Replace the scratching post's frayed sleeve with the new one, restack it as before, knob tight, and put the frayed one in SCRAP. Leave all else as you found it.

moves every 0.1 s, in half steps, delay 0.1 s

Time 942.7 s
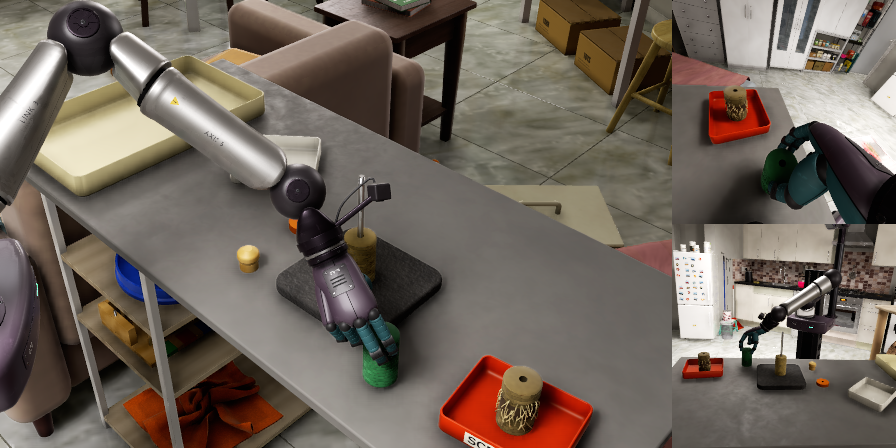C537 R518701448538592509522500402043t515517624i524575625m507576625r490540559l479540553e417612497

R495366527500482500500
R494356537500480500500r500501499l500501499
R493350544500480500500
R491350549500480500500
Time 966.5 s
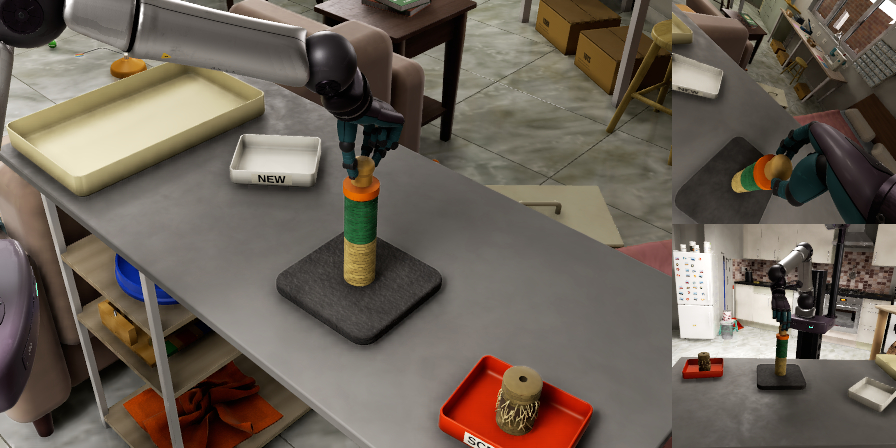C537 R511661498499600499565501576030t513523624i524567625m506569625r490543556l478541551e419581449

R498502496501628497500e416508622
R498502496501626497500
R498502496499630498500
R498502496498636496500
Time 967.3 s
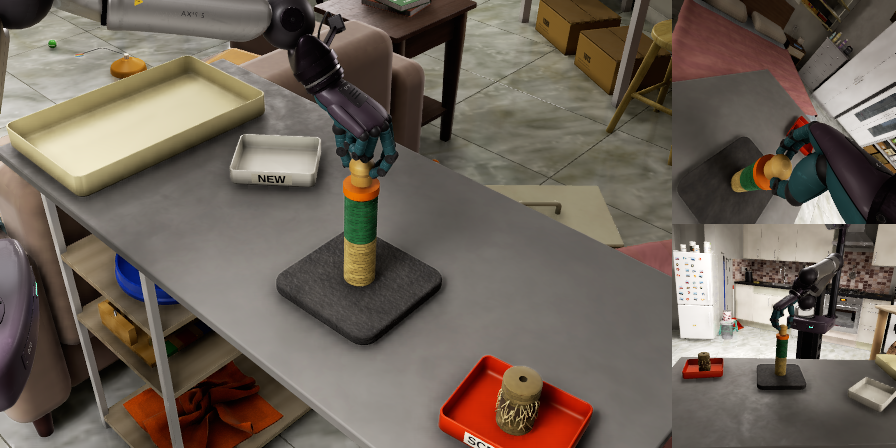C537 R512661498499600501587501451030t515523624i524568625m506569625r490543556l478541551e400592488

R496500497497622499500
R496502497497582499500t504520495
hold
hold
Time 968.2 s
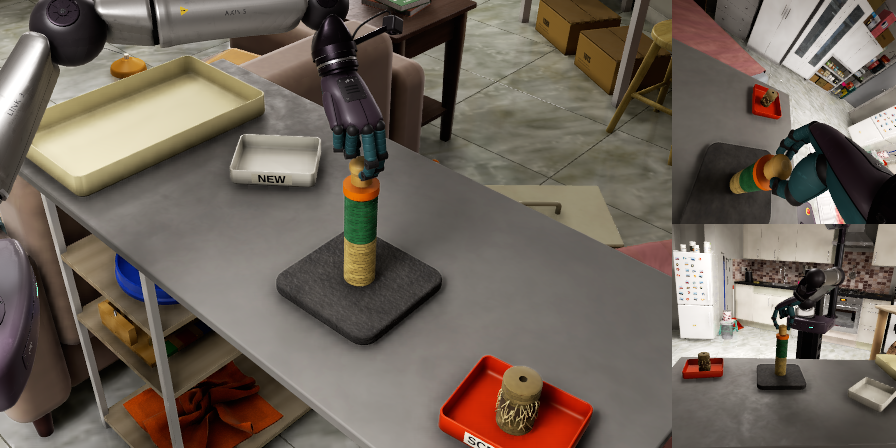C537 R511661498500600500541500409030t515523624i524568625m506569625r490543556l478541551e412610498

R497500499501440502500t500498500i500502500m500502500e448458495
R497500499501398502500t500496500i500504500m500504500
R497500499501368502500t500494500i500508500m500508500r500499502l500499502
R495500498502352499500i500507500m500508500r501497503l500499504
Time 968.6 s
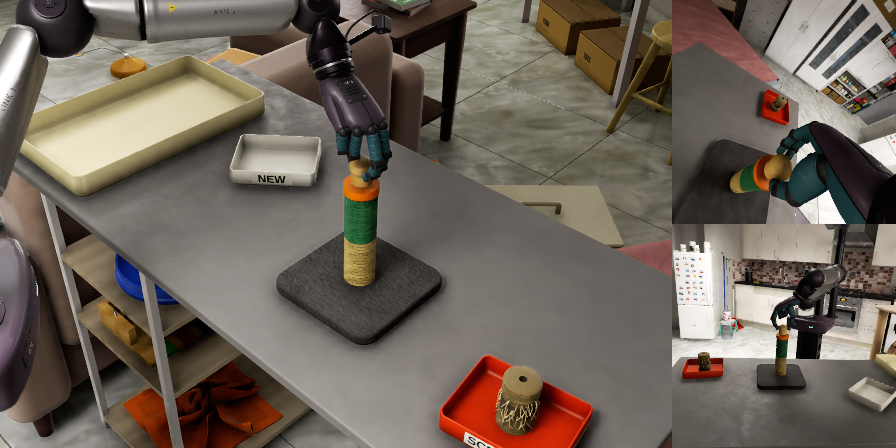C537 R512662498499600500561501420036t515520624i524571625m506571625r490543556l478541551e406605498

R496500497501350497500t500498500m500504500r500498506l500499503
R495500498501354497500i500501500r500499504l501499505
R496496500500360496500
R496494500502366495500r500500502l501499504
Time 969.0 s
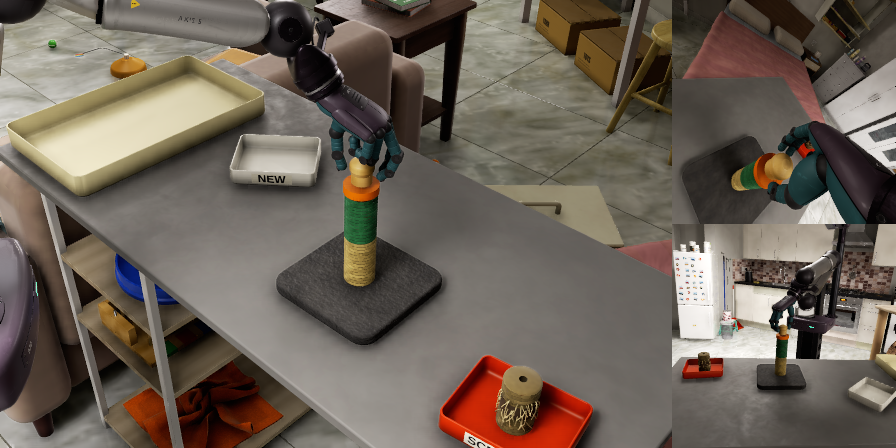C537 R511663497497600500599503484046t515516624i524577625m506578625r490540561l478540555e401587481

R497490499502370495500r500500502l500500502
R499488498504370496500r500500502e577486368
R499486498504368496500r500500502l500500501
R500488500505360497500r500500502
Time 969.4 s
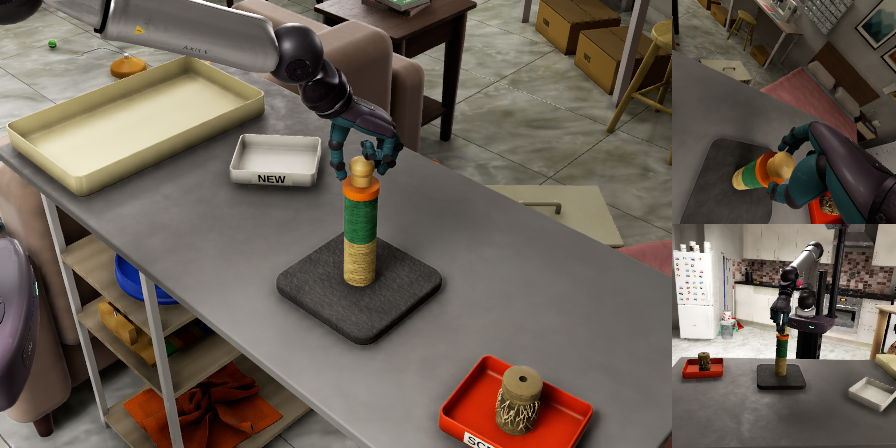C537 R511663498498600498586503551046t515516624i524577625m506578625r490540564l478539559e411579458

R500488500506352499500r500500502
R501490497506346499500
R500492496507346501500t500504500i500496500m501496500
R500494491506382499500t500512500i500488500m501488500
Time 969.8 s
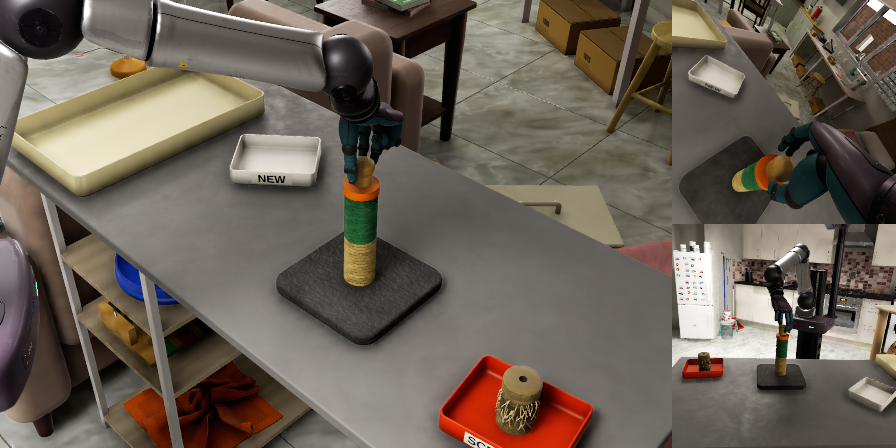C537 R511662498500600498529502596046t515516624i524577626m506578625r490540566l478539560e426584446

R498496492t500502500i500499500m500499500
R499496494503472501500t500506499i499500499m500500499r500500499l501500499
R496498497501498502500t500511498i499499499m499499498r500500497l501500497
R499498498501540502500t501517496i499494498m500494497
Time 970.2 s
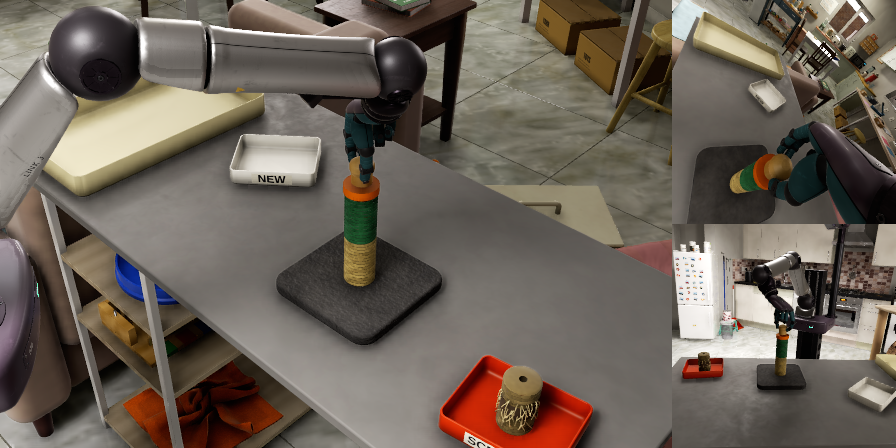C537 R511662498501600500480500598037t516520624i524572625m506573625r490540566l479539560e438594444

R498498501500586500500m500495498r500500497l501500497e430440508
R496498502500624500500t501517496i500492499m500492499r500500497l501500497
R498498501500646500500
R497498499502648499500r500500497l500500498
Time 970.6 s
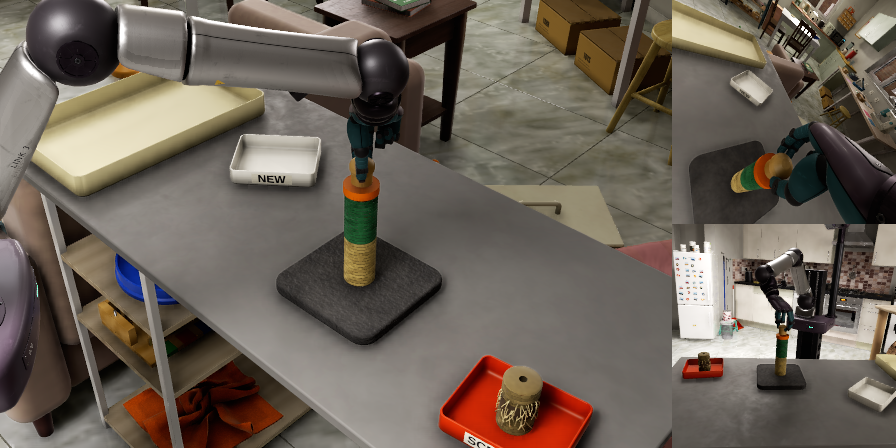C537 R511662498500600499512501599032t515523624i523570624m506570624r490540562l479539556e430587445

R499500498499644498500t503518495m500494498l500500498
R498500496499636498500r500501497l500500498
R499500498501630497500t504518496l500501498e409496613
R499500498501626497500
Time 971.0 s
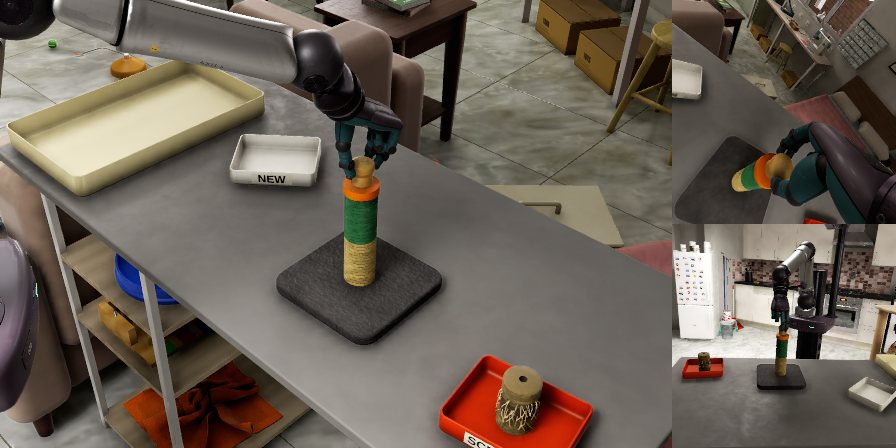C537 R511662498498600499576502564031t514524624i524569625m507570624r490540559l479539553e414579453

R499500498501628497500i498493498m499493498r500501498
R499498498498634496500
R499498498496642497500r499501499l500501499
R499496498496652496500
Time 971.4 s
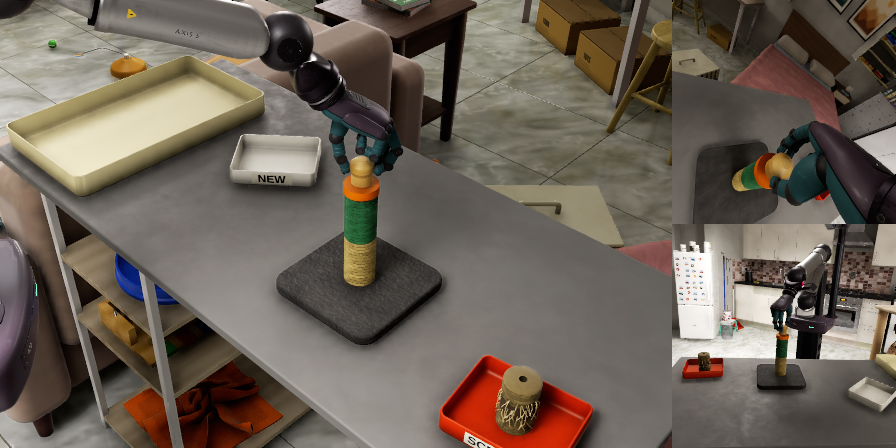C537 R511662498498600501600502504031t515524624i523570625m506570624r490541557l479540552e403583473

R499496498496656496500
R498496496496660496500r500502499l500501500
R498498496496636497500
R496498497496592497500
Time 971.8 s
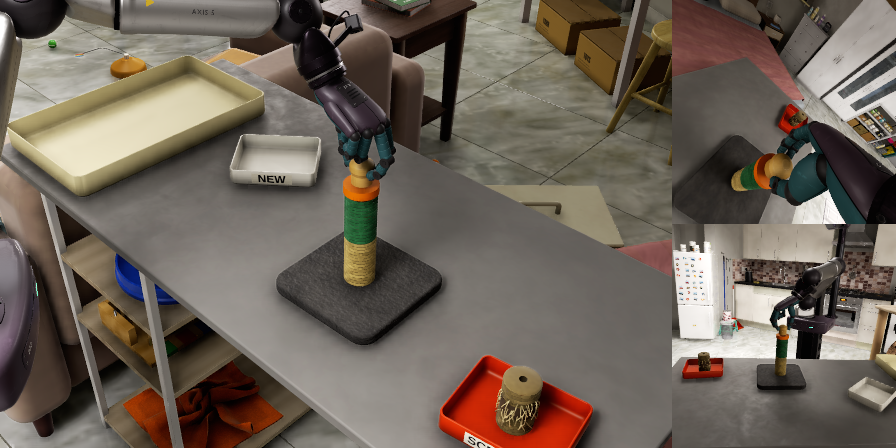C537 R511662498499600501573502432031t515524624i523570625m506570624r490542556l478541551e404600495

hold
hold
R498498496500508500500
R498498496
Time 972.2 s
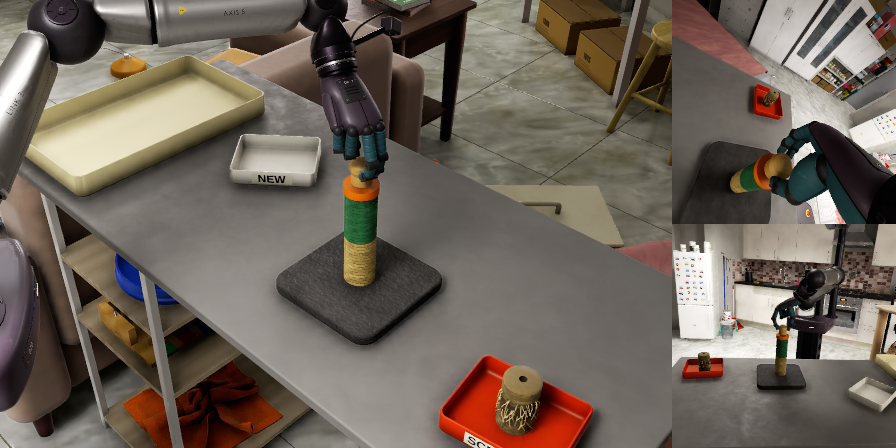C537 R511662498500600500542500409031t516524624i523570625m506570624r490543556l478542551e411609498

hold
hold
R498498496500492500500t501509498i500496499m500497499
R498498496500478500500t499500500i500499500m500499500
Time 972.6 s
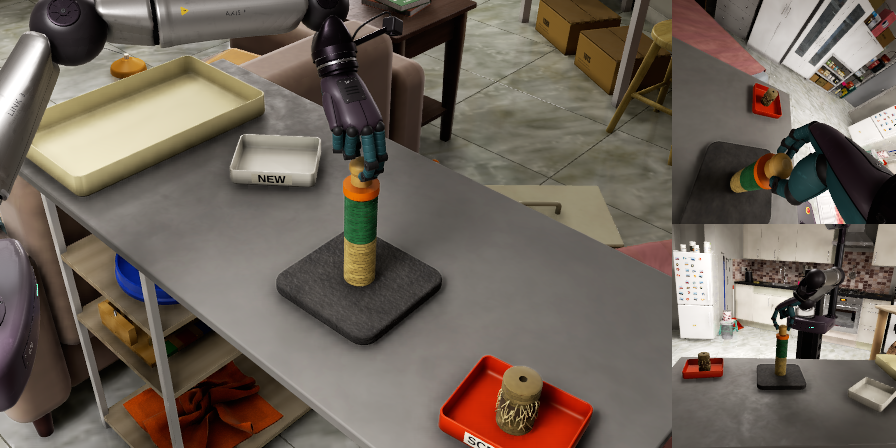C537 R511662498500600500541500409031t516524624i523570625m506570624r490543556l478542551e412610498

R498498496500440500500t500498500i500502500m500502500e450458494
R499498498500400500500t500496500i500504500m500505500
R496498497500368500500t499494500i500506500m500507500r500499502l500499501
R496498497502352499500m500504501r500496504l501498505
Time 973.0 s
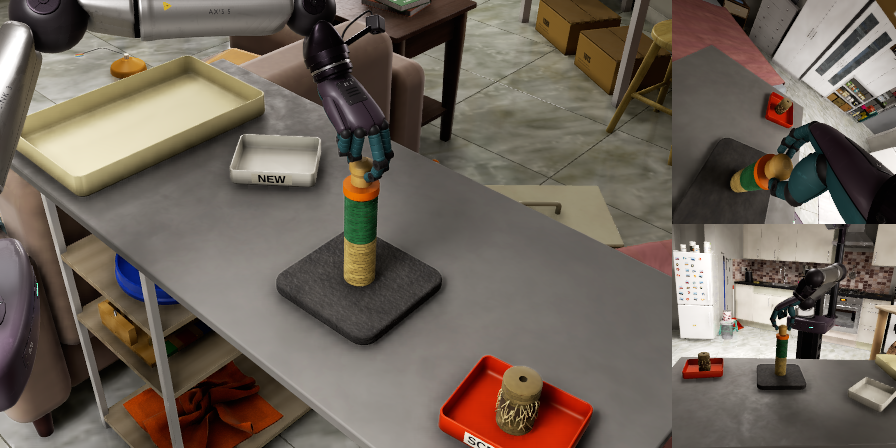C537 R512662498499600500567501426038t516520624i523573625m506574624r490543556l478542551e406605497

R496500497502350499500t499497500r500499505l500499503
R497500499501354497500r500499503l501499505
R496498500503360496500m501500500r500501504l501499504
R496494502502366495500
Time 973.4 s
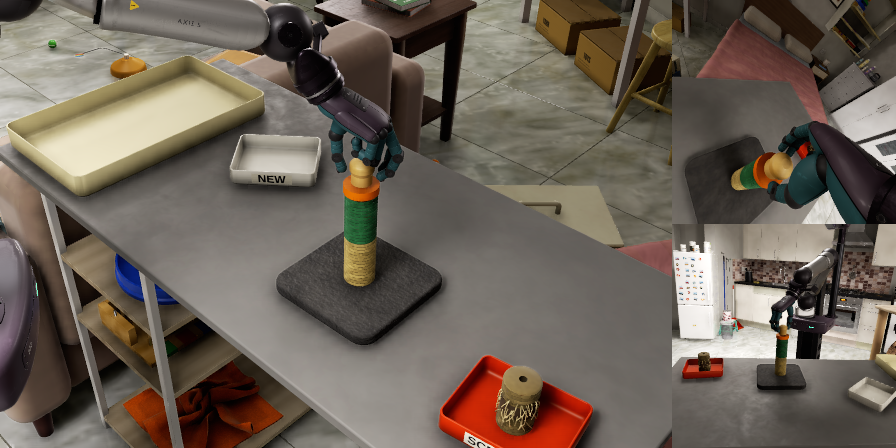C537 R511663497497600500600503494045t515516624i523577625m506577625r490541561l478540556e402587480

R496490502503370496500r500501503l500499502
R498486501504370496500r500500502e576486370
R500486500504368496500l500500501
R500488500505362497500r500499501
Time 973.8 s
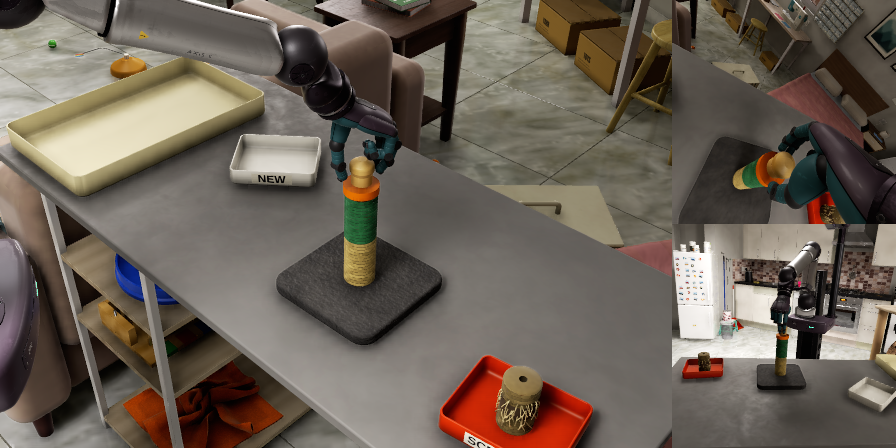C537 R511663498498600498581503558045t515516624i523577625m507577625r490541564l478539559e411579457

R500490500506354499500r500499501
R501492497506346499500
R500492496507346501500t500504500i500497500m500496500
R501494493507382501500t500512500i500489500m500488500
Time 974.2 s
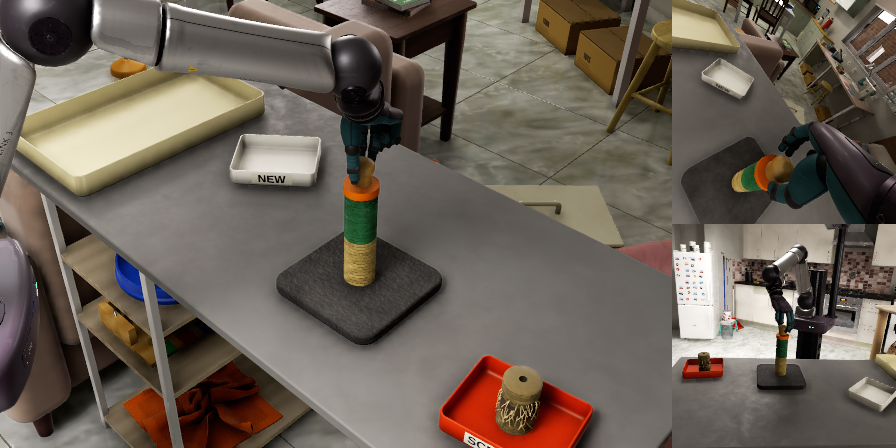C537 R511662498500600498519502598045t515516624i523577625m507577625r490540566l478539559e426584446

Rm500489500
R499496494503472501500t500502499i500502500m500501499
R496498497501498502500t499507498i500503500m500501498r500500498l501500498
R496498497500540500500t500514496i499498499m499497497r500500497
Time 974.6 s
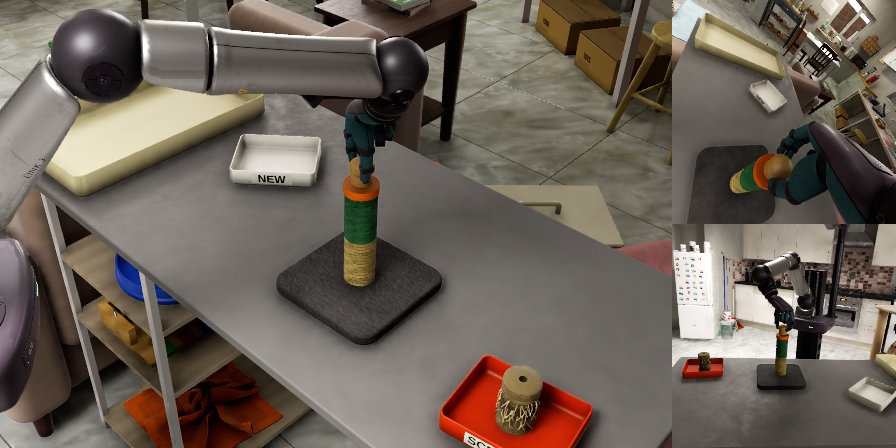C537 R511662498500600500480500598035t516521625i523572625m507571625r490540565l478539559e438594444

R497498499500586500500t500516496i499495499m499495498l501500497e428440507
R497498499500624500500t501518496i500492498m500492498r500500497
R498498501500646500500r500500497l501500498
R497498499502648499500l500500498
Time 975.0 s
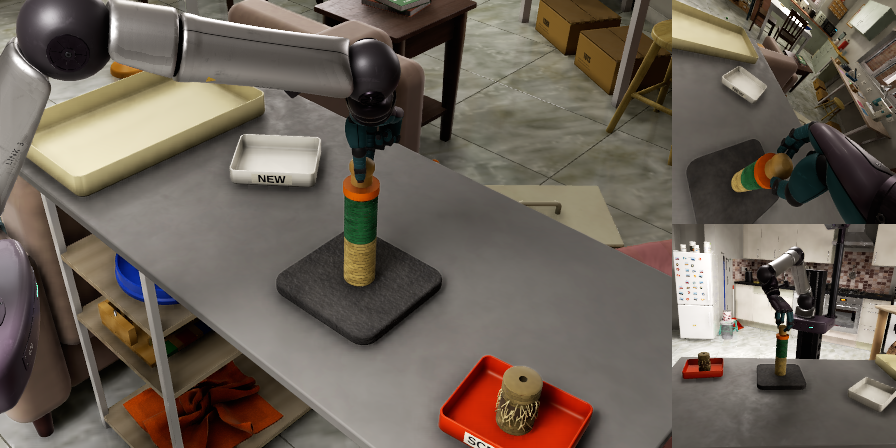C537 R511662498500600499521501598032t514523624i523570625m506570624r490540562l479539556e431587444

R497498499501642497500t503518496r500500497l500500498
R497498499501636497500t504518496i499495499m499492498l500500498
R499498498501630497500r500501497l500501498e410492612
R499498498501626497500
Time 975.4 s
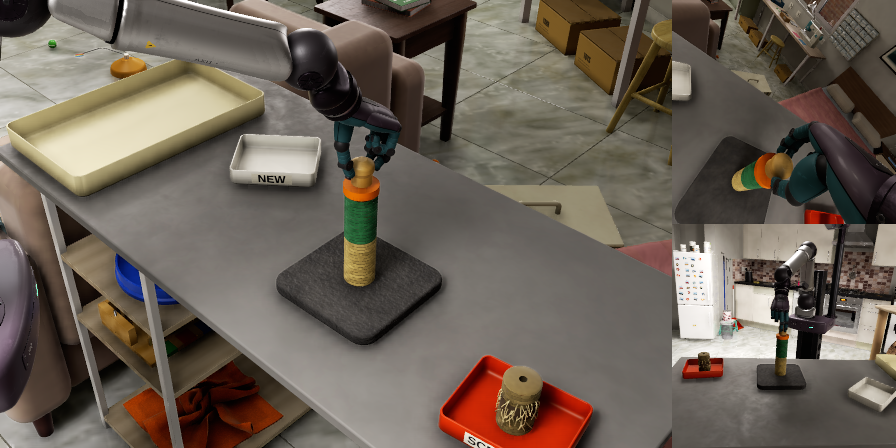C537 R511662498498600499586502551031t514524624i524570625m506570624r490540558l479540553e411579457

R499498498501628497500
R499498498498634496500i499493499r499501499l500501499
R499496498498644496500
R499496498496652496500e481620664
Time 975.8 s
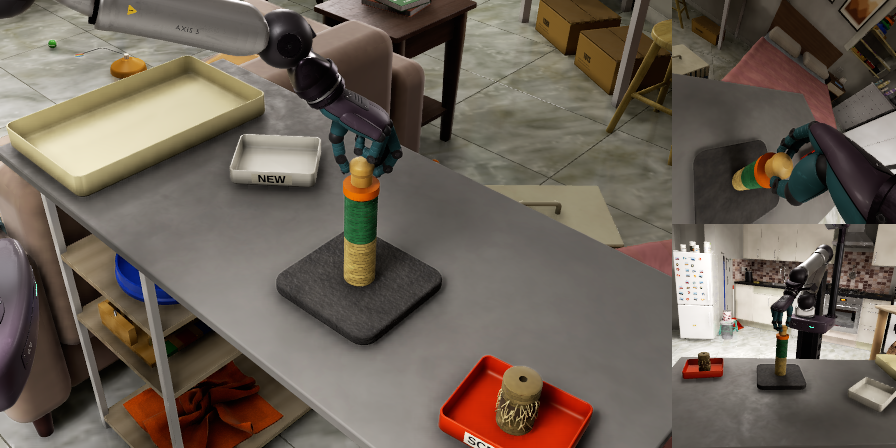C537 R511662498497600501599503486031t516524624i524570625m506570624r490542557l478541552e402585479

R499496498496656496500r500501499l500501499
R499496498496660496500
R499496498496636497500
R496498497496592497500
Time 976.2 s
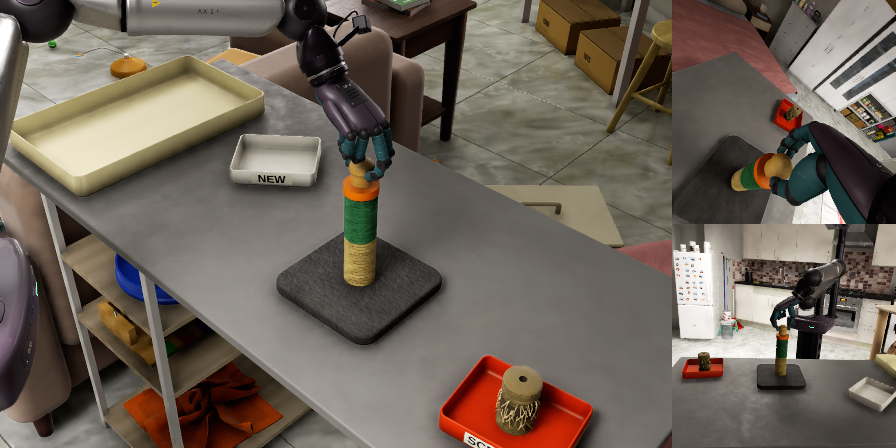C537 R511662498499600501566502425031t515523624i523570625m506570624r490542556l478542551e404600494

R496498497
hold
hold
hold
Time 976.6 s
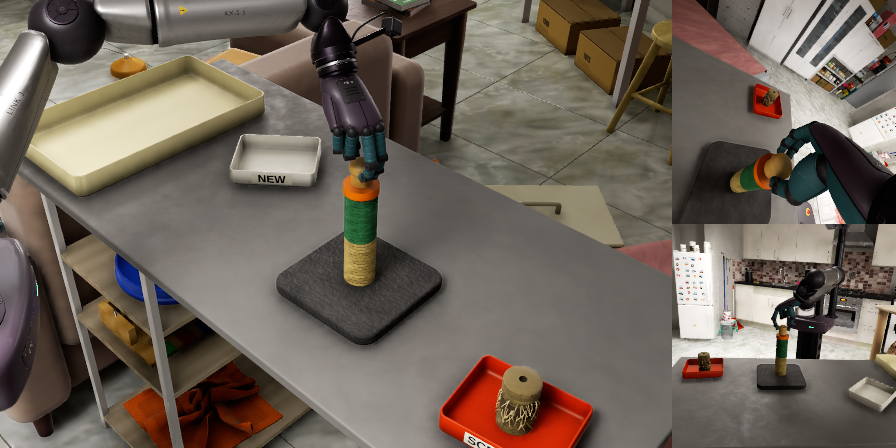C537 R511662498500600500541500409031t516524624i524570625m506570625r490542556l478542551e411609498

hold
R498498496500494500500t501509498i499496499m500496499
R498498496500480500500t500499500i500499500m500499500
R498498496500440500500t500498500i500502500m500502500
R499498498502400499500t500496500i500504500m500504500
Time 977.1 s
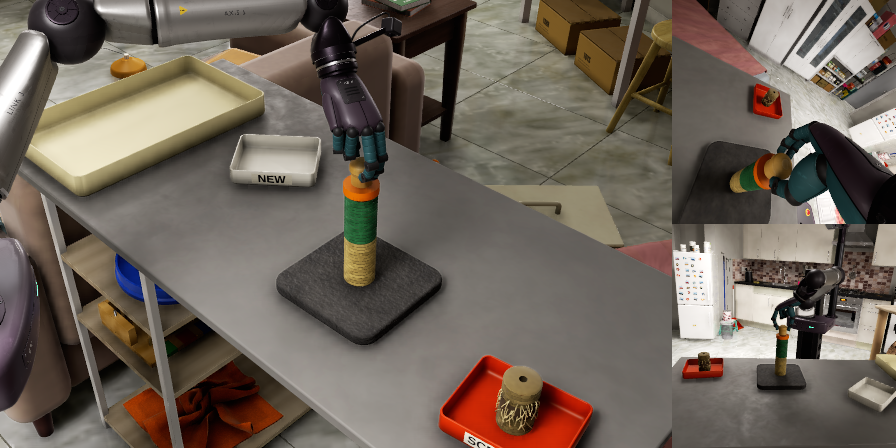C537 R511662498500600500545500411033t516522624i523571625m506570625r490542556l478542551e409607498

R499498498502366499500t499495500i500506500m500507500r500499502l500499501
R496498497500352500500t499495500m500505500r500497503l501498505
R495500498499350498500t499497500r500499506l500499503
R496500500501354497500r500499504l501498504
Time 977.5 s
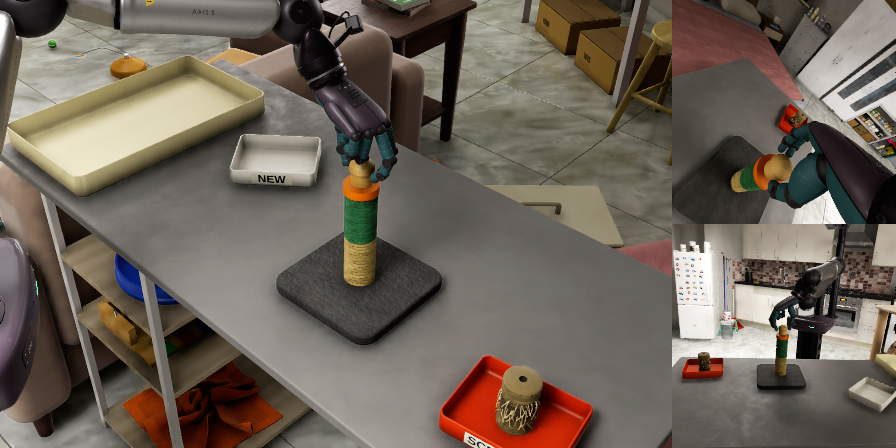C537 R512662498499600501586502448044t515517624i523576625m506576625r490541558l478541553e402595490

R496498502503360496500r500500503l501498503e539418340
R496494502503366496500r500500502l501499503
R497490499503370496500r500500502
R497488499504370496500r500500502l500500502
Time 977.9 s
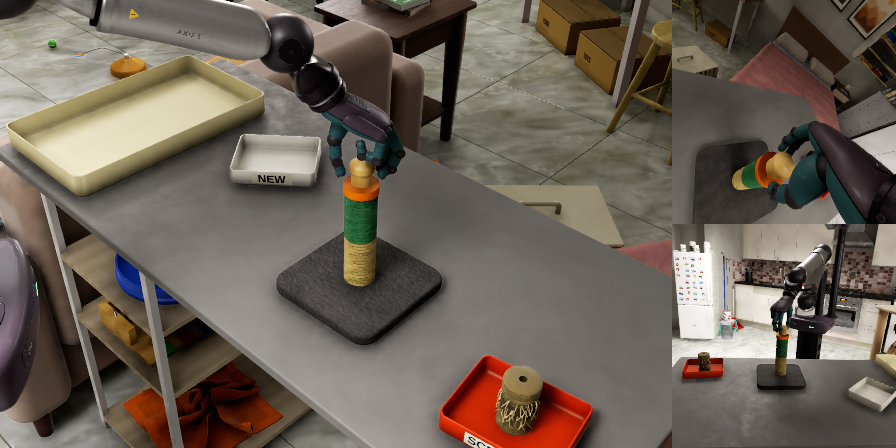C537 R511664498497600499598503520046t515516624i523577625m506577625r490540563l479539557e406581468

R499488498504370496500r500500502
R500488500505362497500r500500502
R502490499505354497500
R501492497506346499500e624574454
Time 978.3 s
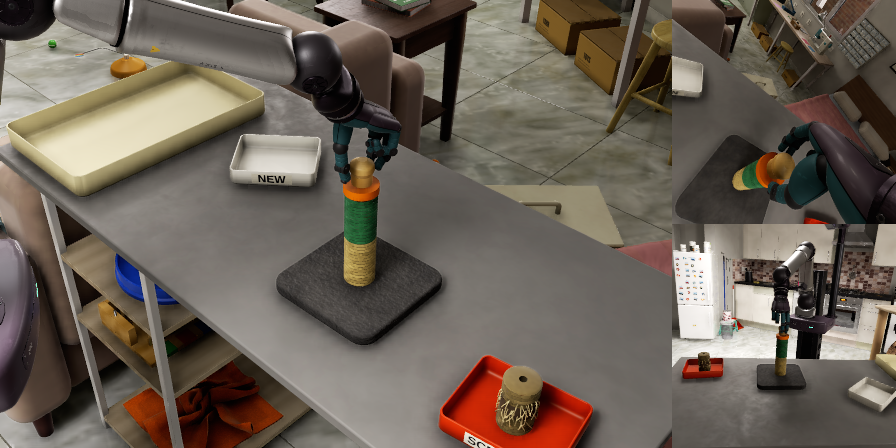C537 R511663498499600498564502577046t515516624i523577625m506577625r490540565l479539559e418580450

R502492495507346501500t500504500i500497500m500497500
R499494494505380502500t500512500i500488500m500489500
R498496492505428502500t500512500m500489500
R497496495503472501500t500502500i500502500m500502500
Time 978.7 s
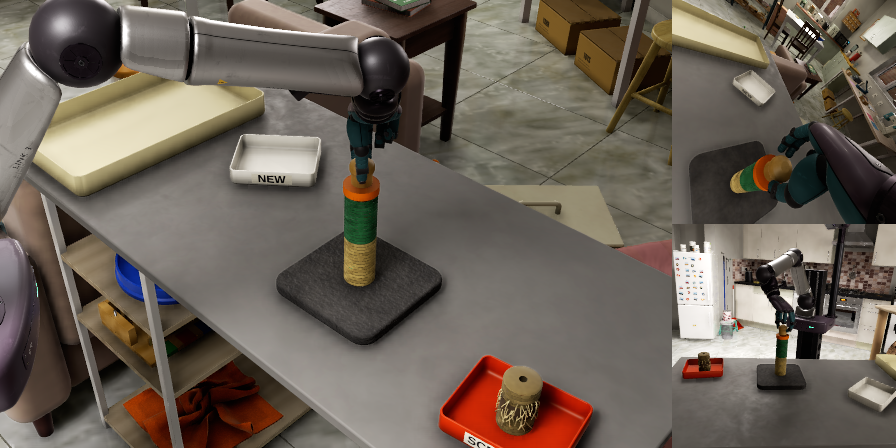C537 R511662498501600499492501600039t515519624i524573625m506573625r490540566l479539559e435591444

R498498496503498501500t500507498i500502499m500503499r500500498l500501498
R497498499501540502500t500514496i499498498m500499498r500500497l501500497
R497500499500586500500t501516496i499495499m500495498r500500497l501501497
R496498502500626500500t501518496i499492499m500492499r500500497l501501497
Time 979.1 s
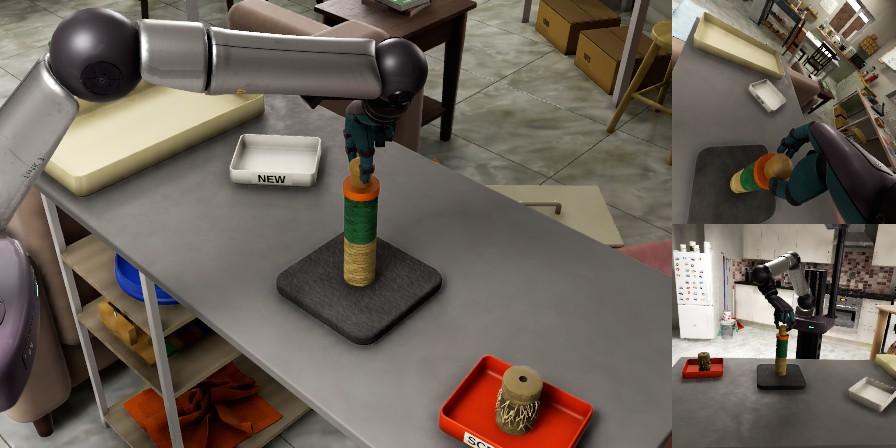C537 R511662497500600500484500599033t516523624i524571625m506572624r490540564l479539557e437593443

R496498502500646500500r500500497
R497498499500648500500r500500497l500500498
R499500498502642499500t503518495m500494498r500500497l500500498
R499500498501634497500l500501498e401474594
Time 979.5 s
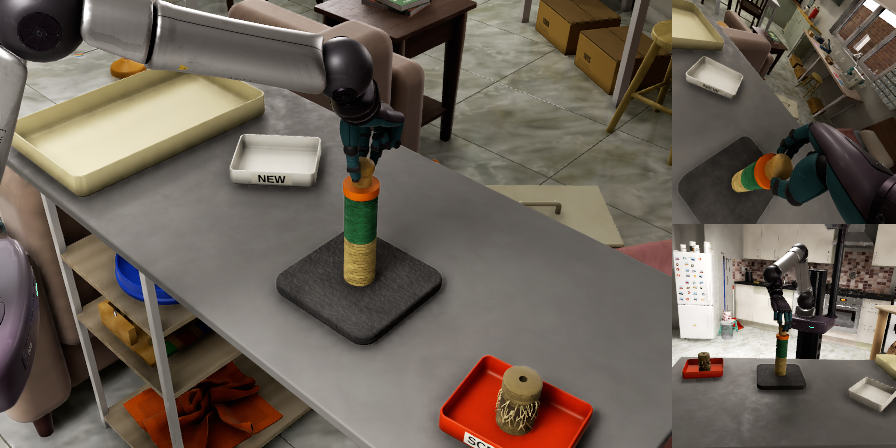C537 R511662498499600499549501587031t514523624i523569625m506570625r490540560l479540554e422582446

R499500498501630497500t504518496r500501498l500501498
R499500498501626497500
R499500498499630498500
R499498498498636496500t504517496i499492498m500493498r500501499l500501499
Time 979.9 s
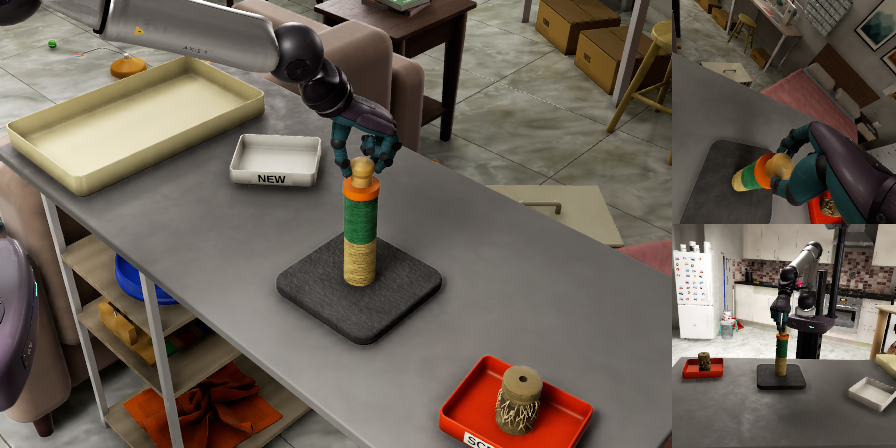C537 R511662498498600500593502537031t514524624i524570625m506570624r490541558l479541552e408579461

R499496498496644497500
R499496498496650496500
R499496498496656496500r499501499
R499496498496660496500
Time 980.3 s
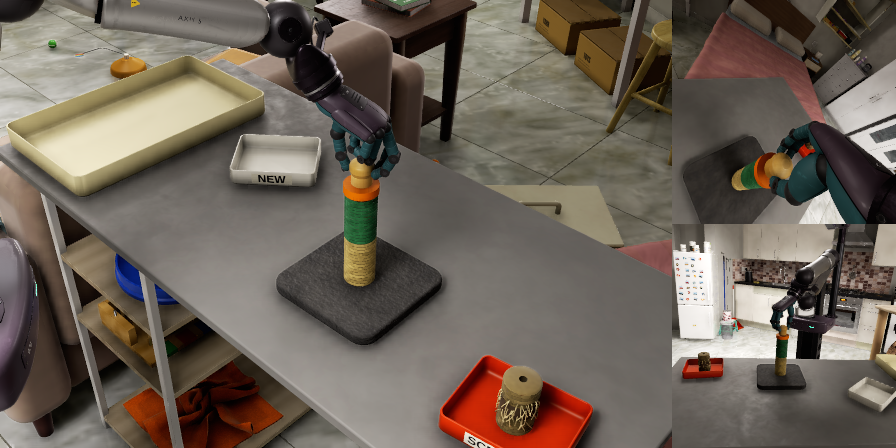C537 R511662498498600501594503466031t516524624i524570625m506570624r490542557l478542551e401590485

R499498498496636497500
R496498497496592497500
R496498497
hold
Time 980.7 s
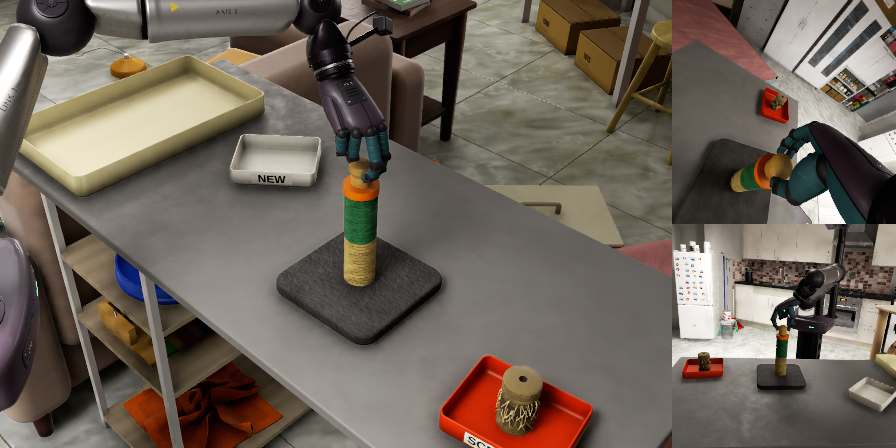C537 R511662498499600500548501412031t515524624i524570625m506570624r490542556l478542551e410607497

hold
hold
hold
R498498496500494500500t501509498i499496499m500497499
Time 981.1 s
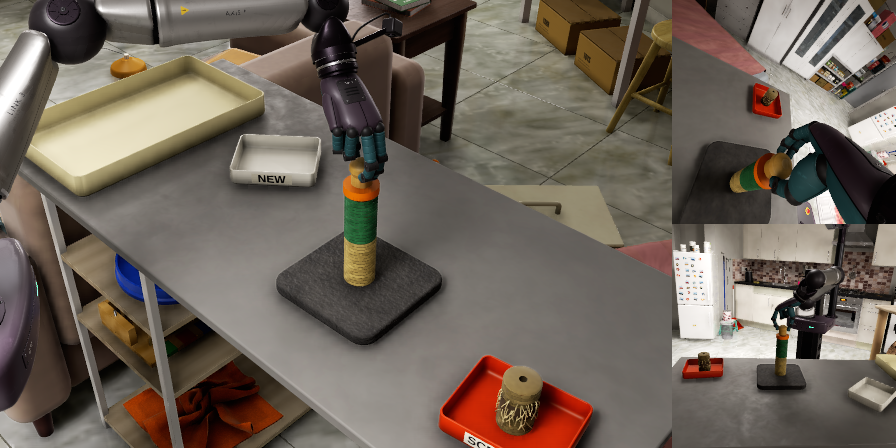C537 R511662498500600500541500409031t516524624i524570625m506570624r490542556l478542551e412609498

R498498496500480500500t500499500i500499500m500499500
R498498496502440499500t500498500i500502500m500502500e451456491
R499498498502400499500t500496500i500504500m500504500
R497498499502368499500t499495500i500506500m500507500r500499502l500499501
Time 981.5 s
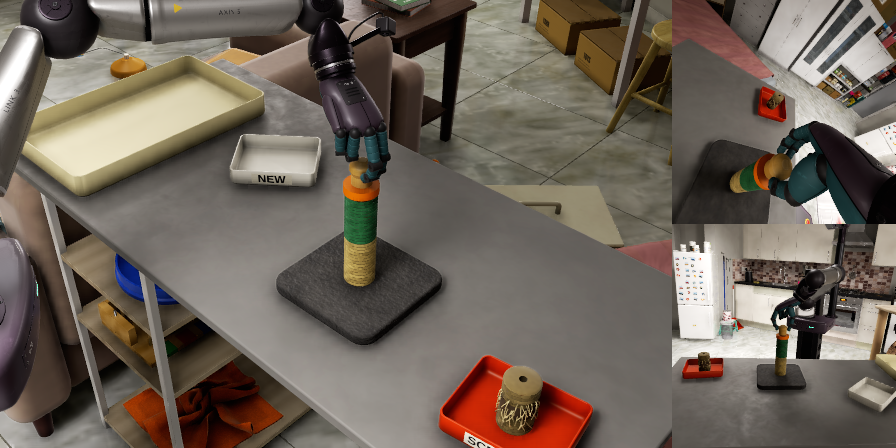C537 R512662498499600501561501420036t516521624i524572625m506572624r490542556l478542551e406604497

R496498497500352500500t499495500r500499504l500500503
R496500497499350498500t499497500m500503500l500499504
R497500499501354497500m500500501r500499506l501497504
R496498502503360496500l501498505
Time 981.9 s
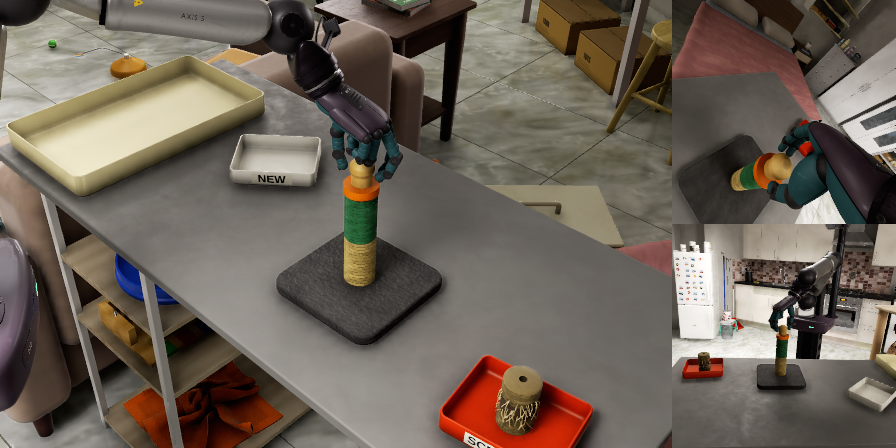C537 R511663497498600500599502484046t515516624i524577625m506577625r490541561l478540555e402586480

R496494502503366496500r500499505
R497490499503370496500r500500502
R497486499504370496500r500500502l500500501e577488368
R499486498504368496500
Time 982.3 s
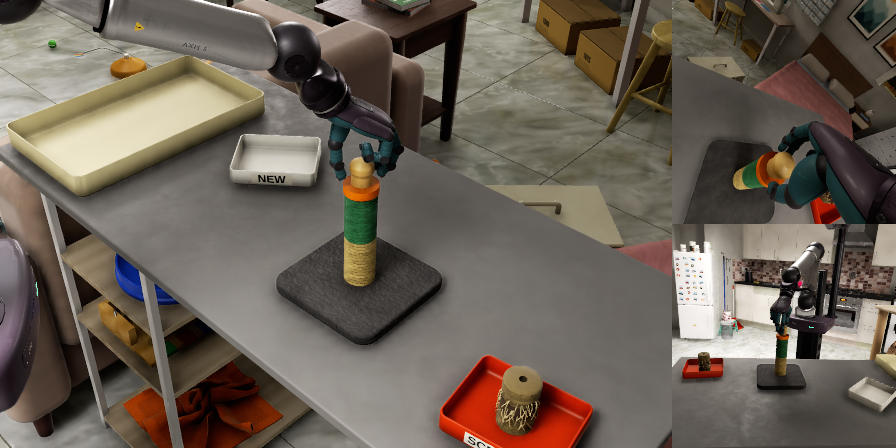C537 R511664498498600498590503543045t515516624i524577625m506577626r490540565l479539559e409579462

R500488500505362497500
R502490499505354497500
R501492497506346499500
R500494496507346501500t500504500i500497500m500496500
